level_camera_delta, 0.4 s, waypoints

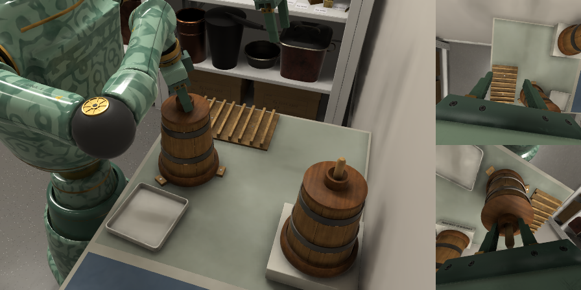R -78 587 769, 24 97 8, -32 0 95, 40. L 143 480 898, 24 96 -11, -43 0 -90, 65. Base. Camera 796, 0 69 72, 100 0 0

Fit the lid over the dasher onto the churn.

R500501500499500501524 L499500499499500501500 B500500500
